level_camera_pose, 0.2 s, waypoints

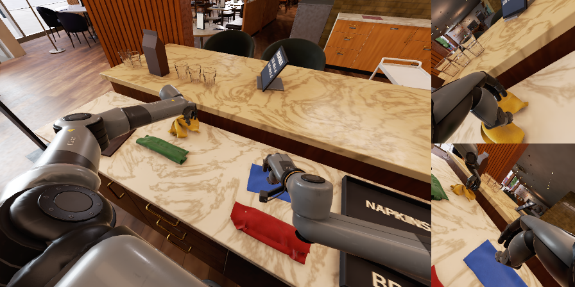R 177 482 328, -1 96 29, -1 -29 96, 16, tips 16 30 123, 25 63 125, 6 63 125, -14 63 121. L -126 554 710, 1 100 1, -34 1 -94, 35, tips 17 -21 123, 26 -73 125, 6 -72 124, -15 -73 121. Base. Head 29 46. Camera 644, 0 72 70, 100 0 0
R544621332499596529499471596016t500500500i500500500m500500500r500500500 L468639428501600501466501406035t500500500i500500500m500500500r500500500 B500500500 E500500

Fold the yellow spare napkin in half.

R544620332499596529499471596016m500501500 L474645428500600501461500408031t500498500i500503500m500501500r500502500 E496500
